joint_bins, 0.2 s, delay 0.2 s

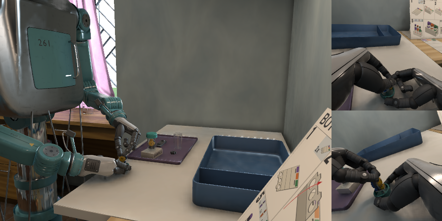R joints -6 9 -22 76 -65 18 137, 385 -32 11, 19 89 -41, 98 -20 2, 21, tips 16 21 125, 15 69 125, 7 44 67. L joints 0 10 -36 97 9 -32 55, 384 -27 54, 6 -71 -71, -100 -7 0, 0, tips 17 -41 123, 17 -54 124, 6 -44 66. Torso joints 400. Base. Camera 754 -732 326, -30 94 -17, 95 30 0

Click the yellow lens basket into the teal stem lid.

128 128 128 128 128 128 128 15 128 127 128 128 129 128 128 128 128 129 135 128 146 129 114 134 0 127 135 130 127 123 130 128 129 136 128 128 128 128
